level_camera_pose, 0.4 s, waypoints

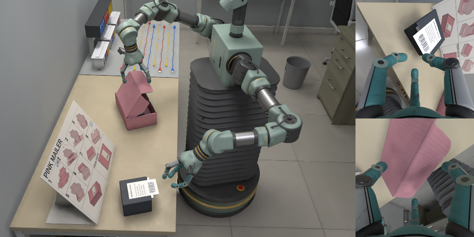R -165 875 1374, 16 98 6, 92 -17 35, 124, tips 0 -70 147, 61 35 147, -61 35 147. L 3 1003 845, -68 71 -16, -69 -70 -17, 38, tips 0 27 146, 23 -13 146, -23 -13 146. Base. Camera 1105, 2 64 77, 100 -3 0
R459719593516598506592483535124t500500500i500500500m500500500 L501751461432571484431430483038t500500500i500500500m500500500 B500500500

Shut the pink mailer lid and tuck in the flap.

R459719594516598506592483535124 L500751461432571484431430483038t500499500
